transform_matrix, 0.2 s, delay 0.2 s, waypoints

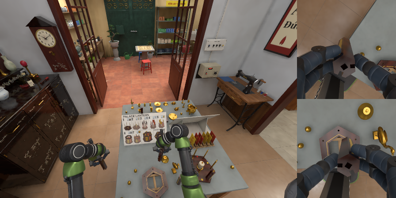R 493 -133 1120, 12 4 -99, 7 -100 -3, 17, tips 0 -17 145, 12 15 146, -12 19 146. L 461 230 1156, 15 9 -98, 50 -87 0, 17, tips 0 16 146, 12 -16 146, -12 -20 146. Base. Head -6 38. Camera 120 -9 1841, 78 -9 -61, -11 -99 0
right matrix: 0.990 0.067 0.121 0.493 0.064 -0.997 0.035 -0.133 0.123 -0.027 -0.992 1.120; gripper: 0.017; thumb: 0.000 -0.017 0.145; index: 0.012 0.015 0.146; middle: -0.012 0.019 0.146
left matrix: 0.853 0.499 0.154 0.461 0.491 -0.867 0.087 0.230 0.177 0.002 -0.984 1.156; gripper: 0.017; thumb: 0.000 0.016 0.146; index: 0.012 -0.016 0.146; middle: -0.012 -0.020 0.146
base: 0.000 0.000 0.000
head: -0.110 0.660

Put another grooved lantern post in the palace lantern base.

right matrix: 0.936 -0.330 0.123 0.484 -0.329 -0.944 -0.024 -0.262 0.124 -0.018 -0.992 1.139; gripper: 0.003; thumb: 0.000 -0.005 0.141; index: 0.012 0.008 0.144; middle: -0.012 0.006 0.142
left matrix: 0.853 0.499 0.154 0.461 0.491 -0.867 0.088 0.230 0.178 0.000 -0.984 1.157; gripper: 0.002; thumb: 0.000 0.009 0.143; index: 0.012 -0.013 0.144; middle: -0.012 -0.010 0.143
